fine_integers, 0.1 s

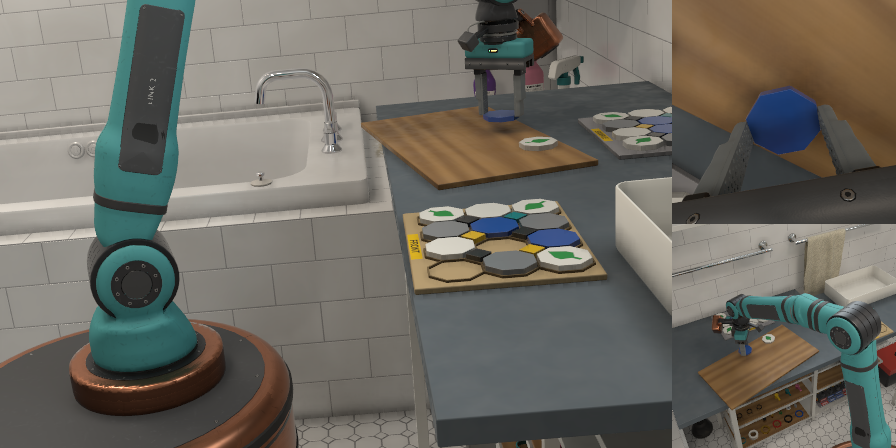R 741 5 50, 0 0 -100, -65 76 0, 57. Camera 16 -1504 415, 24 92 -32, 95 -29 -9
74096,527,4973,-10891,29441,17,5694

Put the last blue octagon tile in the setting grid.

71428,-4967,5853,-10542,29574,25,4704
